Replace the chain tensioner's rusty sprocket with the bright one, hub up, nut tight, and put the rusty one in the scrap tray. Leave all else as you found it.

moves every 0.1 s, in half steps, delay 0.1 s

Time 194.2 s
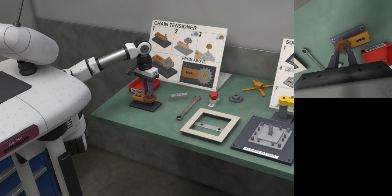C531 R472738652500600500429500570025e390696620

hold
R500500500500498500475
R500500500
R500500500500500500500
hold
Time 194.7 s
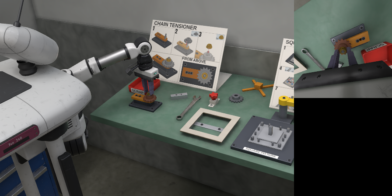C531 R472737652500600500428500569019e390696620

hold
hold
R500500500500476500500
R500500500500434500500
R500500500499404498500
R500500500501392497500
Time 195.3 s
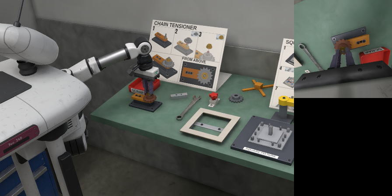C531 R472737652500600500415500552016e390695620

R500500500501392497500
R500500500499392498500
R500500500499392498500
R500500500499392498500e497498499
R500500500501392497500
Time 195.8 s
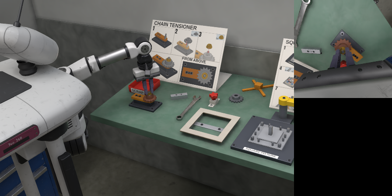C531 R472737652500600500415500447016e390693619

R500500500501390497500
R500500500501390497500
R500500500501392497500
R500500500501392497500
R498500501500392500500
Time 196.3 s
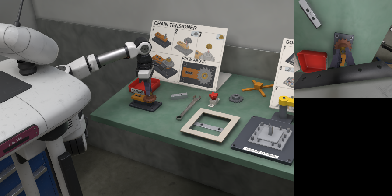C531 R472737652500600500489500401016e389690619

R498500501500392500500
R498500501502392499500
R498500501501392497500
R498500501499392498500
R498500501500390500500e501490497
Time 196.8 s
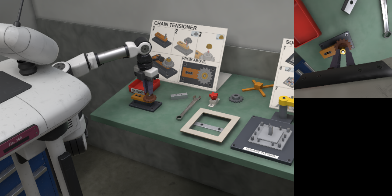C531 R472737652501600500584500446016e389685618

R498500501500390500500
R498500501500392500500
R498500501500392500500
R498500501500392500500
R498502501500392500500
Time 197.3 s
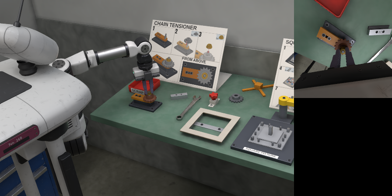C531 R472737652500600500594500533016e389682617

R498502501502390499500
R498502501502390499500
R496502502500416500500
R496502502500458500500
hold
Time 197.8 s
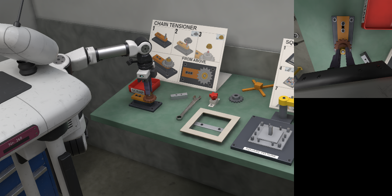C531 R473737652500600500526500597016e390676615

hold
R500500500500500500500
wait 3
R498500501500500500510
R500500500500500500509
hold
hold
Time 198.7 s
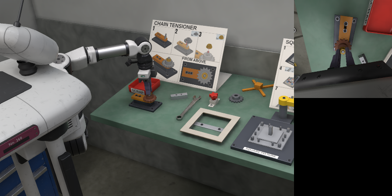C531 R473737652500600500523500597016e390676615

hold
R500500500
R500500500500504500500
R498500501500538500500
R498502501500580500500
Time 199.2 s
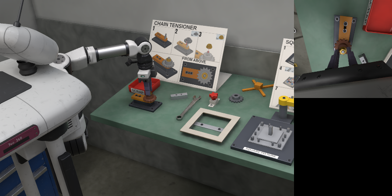C531 R472737652500600500534500594025e390676615

R498502501500602500500
R500500500501608502500
R500500500501608502500
R502500499500608500500
R500500500500608500500
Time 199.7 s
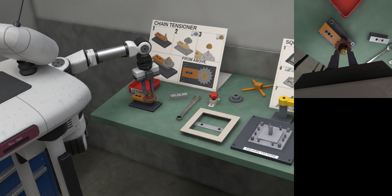C531 R472737652500600500597500524025e389682617

R500500500501608502500
R500500500501608502500
R500500500501608502500
R500500500500608500500
R500500500498608501500
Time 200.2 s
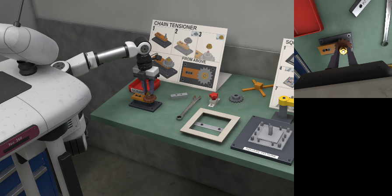C531 R472737652500600500579500438025e389685618

R500500500501608502500
R502500499501608502500
R500500500501608502500
R500500500500608500500
R500500500498608501500
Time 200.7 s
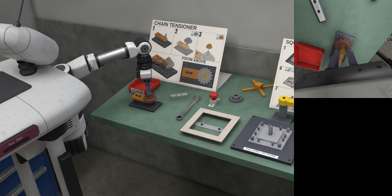C531 R472737652500600500480501402025e389690619

R500500500499608503500
R500500500501610502500
R500500500501610502500
R500500500500608500500
R500500500500608500500
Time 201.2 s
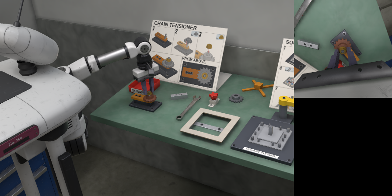C531 R472737652500600500406500465025e389693619

R500500500501608502500
R500500500501608502500
R500500500499608503500
R500500500499604503500
R502500499500572500500e501514502
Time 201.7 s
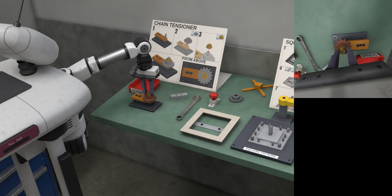C531 R472737652500600500419500559025e390695620

R500500500500530500500
R500500500
hold
R500500500500500500475
hold
hold
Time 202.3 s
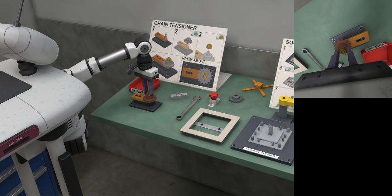C531 R472737652500600500428500570025e390696620

hold
hold
hold
R500500500500496500500
R500500500502464499500
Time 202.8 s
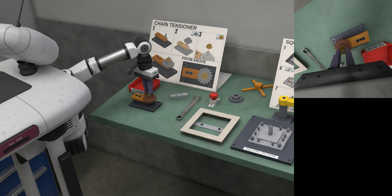C531 R472737652500600500428500569016e390696620

R500500500502422499500
R498500501500398500500
R498500501500392500500
R498500501499392498500
R498500501499392498500
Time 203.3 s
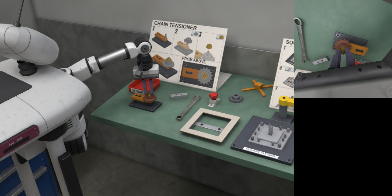C531 R472737652500600500401500489016e389694619

R498500501500390500500
R498500501500390500500
R498500501502392499500
R498500501502392499500
R498500501501392497500e497496499
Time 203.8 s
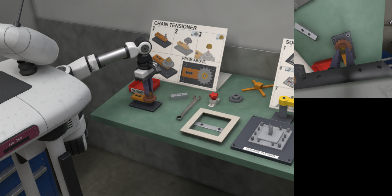C531 R472737652500600500448500415016e389691619

R498500501501392497500
R498500501499392498500
R498500501500392500500
R498500501500390500500
R497502499500390500500
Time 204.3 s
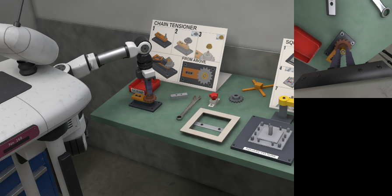C531 R472737652500600500544500410016e389689618

R497502499500392500500
R497502499500392500500
R497502499502392499500
R497502499501392497500
R497502499499392498500
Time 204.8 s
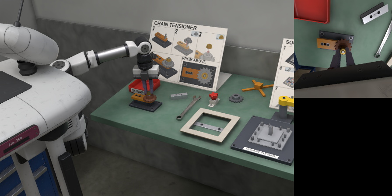C531 R472737652500600501599500489016e389684617

R497502499498392501500
R497502499500392500500e503486496
R497502499500392500500
R497502499499390498500
R497502499499394498500
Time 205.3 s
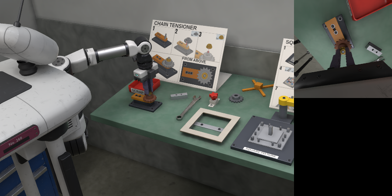C531 R472737652500600501554499584016e389678615

R498502501500428500500
R498502501498470501500
hold
hold
R498502501500500500510
R498502501500500500509
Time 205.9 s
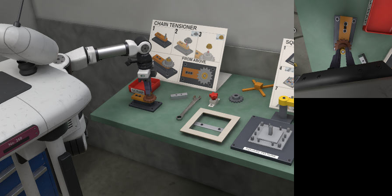C531 R472737652500600500524500597016e390676615

hold
hold
R499500498500518500500
R499500498501558502500
R500500500501594502500
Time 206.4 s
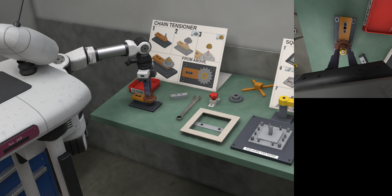C531 R472737652500600500534500594025e389677615

R503500501500608500500
R500500500498608501500
R500500500501608502500
R502500499501608502500
R500500500500608500500
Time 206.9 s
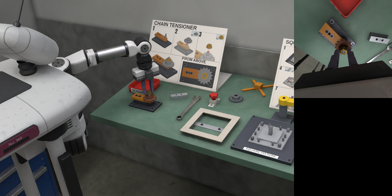C531 R472737652500600500597500524025e389682617

R500500500500608500500
R500500500501608502500
R500500500501608502500
R500500500498608501500
R500500500498608501500
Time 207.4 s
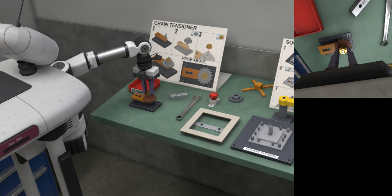C531 R472737652500600501579500438025e389686618

R500500500500608500500
R500500500501608502500
R500500500501608502500
R502500499500608500500
R500500500500608500500
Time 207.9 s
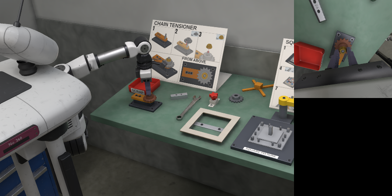C531 R472737652500600500480500402025e389690619

R500500500501608502500
R500500500501608502500
R500500500501608502500
R500500500499608503500
R500500500499608503500
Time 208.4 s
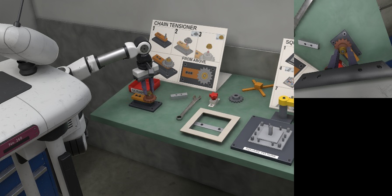C531 R472737652500600500407500464025e389693619

R500500500500608500500e502518504
R500500500500608500500
R500502500501608502500
R502500499501592502500
R502500499500552500500
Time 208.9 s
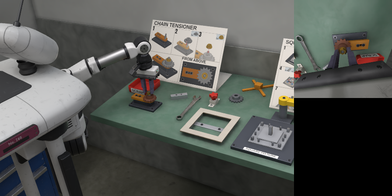C531 R472737652500600500414500551025e389696620

R501500502500516500500
hold
hold
R499500498500500500475
hold
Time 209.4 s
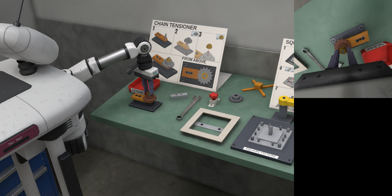C531 R472737652500600500428500570025e390696620

hold
hold
hold
hold
R501500502500482500500
R500500500500442500500e497470495
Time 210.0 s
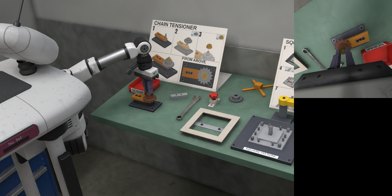C531 R472737652500600500428500570016e389696620

R498500501500410500500
R498500501500398500500
R498500501500394500500
R498500501499394498500
R498500501499394498500
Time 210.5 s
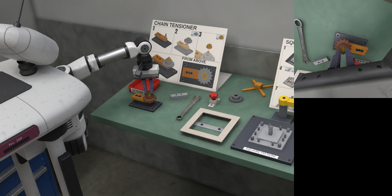C531 R472737652500600500400500491016e389690619

R498500501502394499500
R498500501502394499500
R496500502499396498500
R496500502499396498500
R496500502500394500500
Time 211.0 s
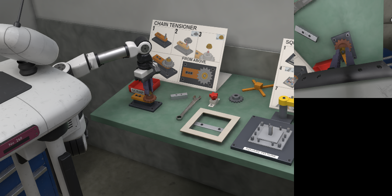C531 R472737652500600500443500418016e389687618

R496500502500394500500
R496500500500394500500e496492497
R496500500500394500500
R496500500500396500500
R496500500500396500500
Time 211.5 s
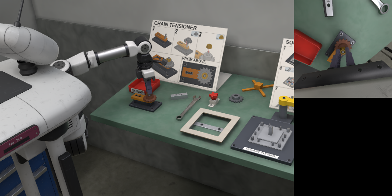C531 R473737652500600500546500411016e389683617

R496500500500394500500
R496500500500394500500
R496500500500394500500
R496500500500394500500
R497500499500394500500e500488496
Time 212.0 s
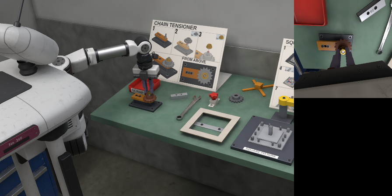C531 R472737652500600500598500478016e390678616

R497500499500396500500e497500499
R497500499499396498500e495514504
R497498499499410498500
R497496499500450500500
hold
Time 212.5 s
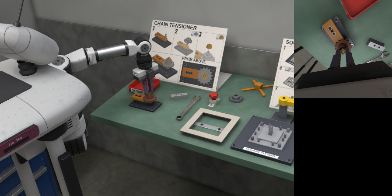C531 R472736652501600500575500566016e389678615

R498498501
R500498500
hold
hold
R500488500
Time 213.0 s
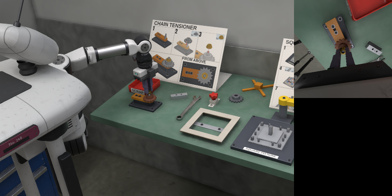C531 R472736652500600500571500570016e390677615

R499476498500504500500
R494466487500528500500
R487466473500556500500
R477480449500580500500e461508492
R471500432500592500500
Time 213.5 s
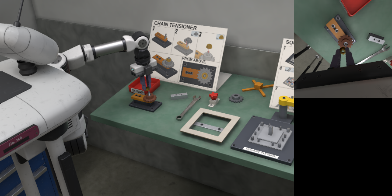C531 R470729648500600500588500547016e388675614

R471530436498590501500
R478558451498580501500
R489580472498562501500
R495588489498544501500
R499580498500530500500
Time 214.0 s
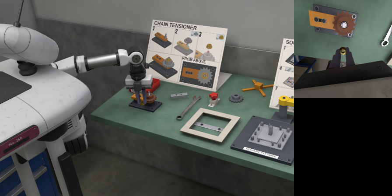C531 R465742636500600500598500478016e377683614

R500564500500522500500
R500542500500512500500
R500524500
R500510500
R500506500
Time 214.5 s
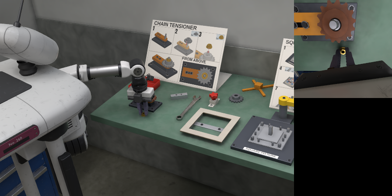C531 R465754636500600500594500465016e376691615

hold
hold
R500500500500500500500
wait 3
R500500500500500500538
hold
hold
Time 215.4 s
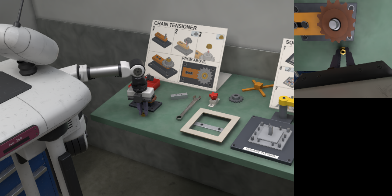C531 R465754636500600500594500465017e376691615

hold
hold
hold
R501492502502500499500
R501472502505498497500
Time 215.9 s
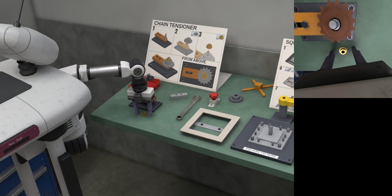C531 R465754636500600500594500465054e376691615

R502448504515500495500
R503428512531502490500
R507426519541506484500
R510446524548508481500
R511466528552510479500
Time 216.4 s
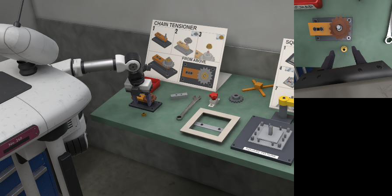C531 R466740638508598521593500464054e372683611

R514476529553510476500
R514478529553510476500
R512480525549510476500
R511480522542510477500
R507484514531508482500
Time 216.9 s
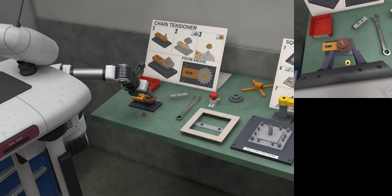C531 R469732646532570564589500455054e359684605

R506488508522504489500
hold
hold
hold
R505518511
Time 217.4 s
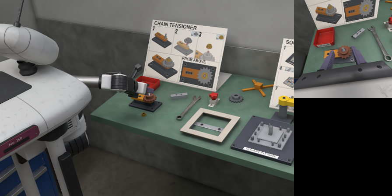C531 R470730648538559571588500453054e358687605

R510532520
R510538524
R509536522
R508530516
R505522511
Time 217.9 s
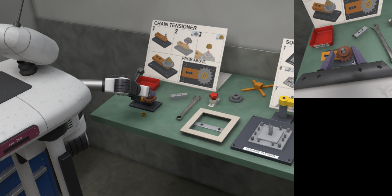C531 R472737653538559571588500453054e360692607

R502512504
hold
hold
hold
R500500500500502500460
R500500500500502500460
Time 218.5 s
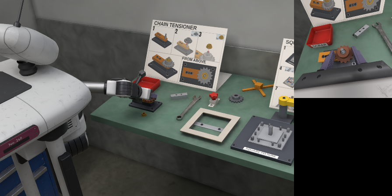C531 R473740654538559571588500453054e361695608

R500500500500500500460
hold
hold
R500500500500500500460
hold
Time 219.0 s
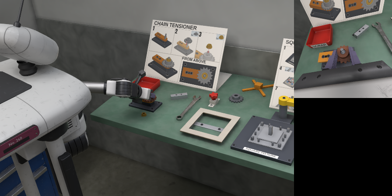C531 R473740654538559571588500453035e361695608

hold
R500494500
R500482500
R500472500
R500470500
R500466500e502474495
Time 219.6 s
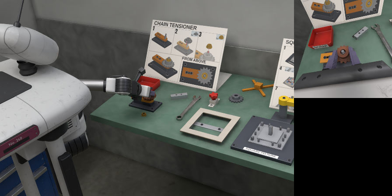C531 R473737654538559571588500453035e361693608

R500460500e501468493
R496452515502498499500
R492448544502496499500
R489458577502492499500
R483478606502490499500
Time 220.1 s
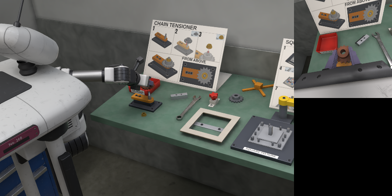C531 R471724663536559572590500456035e361686606

R481496625500488500500e520508514
R479506630500486500500e529508519
R480520619502488499500
R481540603502490499500
R486554576502492499500
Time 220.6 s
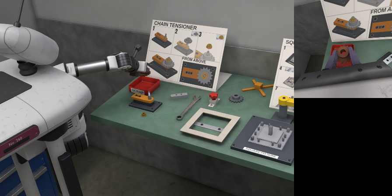C531 R466729695528559576594500465035e368691611

R492556539
R499540512
R501520502
hold
hold
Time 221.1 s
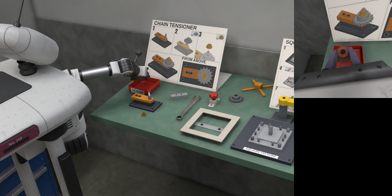C531 R465737700527559576594500467035e370696613

R499498498
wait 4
R500520496
R499542494e498516501
R499552494e502524504
R500546496
